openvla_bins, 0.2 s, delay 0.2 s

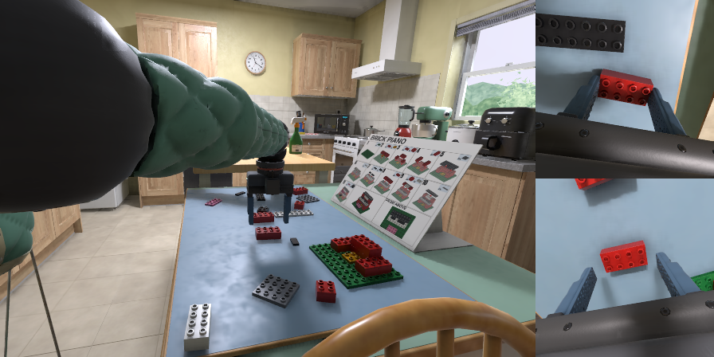R 3 103 666, -3 97 22, 99 -1 17, 80. L 18 31 1102, -3 97 22, 2 -22 97, 63. Camera 309, 3 -97 -22

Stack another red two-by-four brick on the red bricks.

128 130 129 128 128 128 184 128 128 128 128 128 128 122
